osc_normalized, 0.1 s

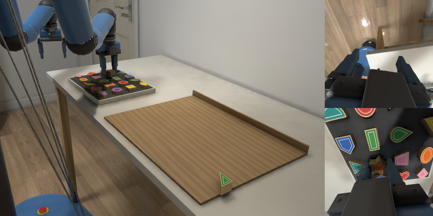R 446 111 54, 0 0 -100, -99 13 0, 41. L 355 447 68, 0 0 -100, 87 -50 0, 94. Base. Camera -286 -997 462, 63 66 -41, 73 -68 2

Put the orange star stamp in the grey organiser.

[0.000, -0.002, -0.024, 0.000, 0.000, 0.000, 0.19, 0.000, 0.000, 0.000, 0.000, 0.000, 0.000, -1.00, 0.000, 0.000, 0.000]
